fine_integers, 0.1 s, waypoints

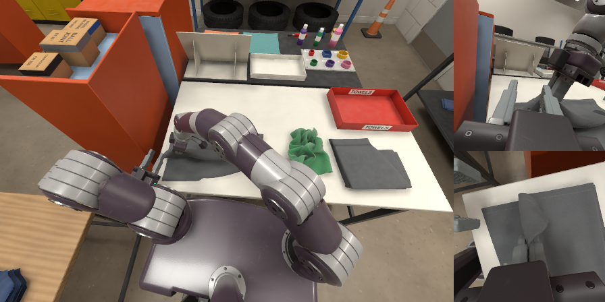R 359 304 111, -1 32 -95, 99 10 2, 6. L 299 368 156, 97 -16 19, -16 -99 -1, 38. Base. Head 12 60. Camera 6 18 810, 49 10 -87, 20 -98 0
35939,30372,11094,-19400,-21485,-3431,648,29853,36844,15636,19156,-1679,23311,3771,0,0,0,2017,10490

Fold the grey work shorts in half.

35932,30340,11094,-19487,-21567,-3415,556,28754,39980,19042,21274,-2392,21029,4171,1,2,1,1995,10485
